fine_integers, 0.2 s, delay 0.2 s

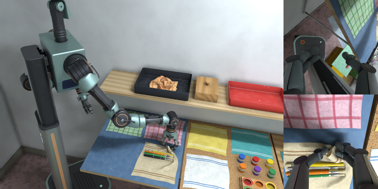R 516 -440 796, 0 1 -100, 73 -68 -1, 17, tips 0 -15 142, 12 19 144, -12 19 144. L 187 92 834, 14 -54 -83, 1 -84 55, 59, tips 0 39 146, 12 -38 146, -12 -38 146. Base. Camera -216 -1330 1975, 42 71 -56, 87 -49 2
51640,-44048,79634,-28746,-12512,30,1694,0,-1523,14177,1152,1868,14418,-1152,1895,14416,18715,9232,83385,25574,690,1781,5935,0,3877,14560,1152,-3768,14637,-1152,-3768,14637,0,0,0

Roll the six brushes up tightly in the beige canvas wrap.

52079,-44478,79654,-28752,-12510,24,2517,0,-1988,14472,1151,2068,14577,-1151,2137,14575,18713,9221,83382,25575,685,1797,5948,0,3907,14563,1151,-3803,14640,-1152,-3803,14641,-11,-22,-6
